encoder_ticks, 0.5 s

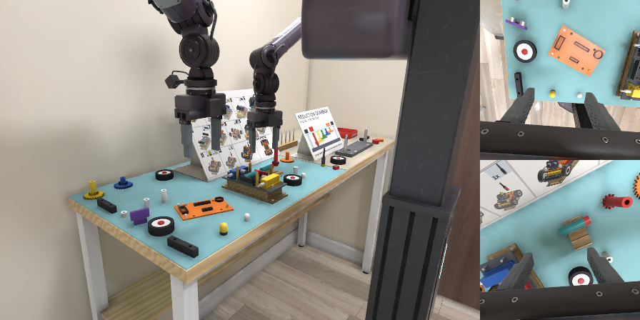R joints 89 33 -125 108 -56 -11 3, 385 -139 99, 0 0 -100, -35 -94 0, 78. L joints 99 61 -123 135 -68 -15 -20, 301 221 181, 0 0 -100, -1 -100 0, 73. Torso joints 855. Base. Camera -202 695 364, 61 -74 -29, -77 -64 1
3064,2422,629,3278,1408,1924,2077,78,3175,2738,646,3586,1270,1882,1817,73,855,0,0,2048

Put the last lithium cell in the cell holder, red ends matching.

3014,2479,630,3218,1437,1912,1740,78,3176,2738,646,3587,1269,1883,1818,73,854,0,0,2048
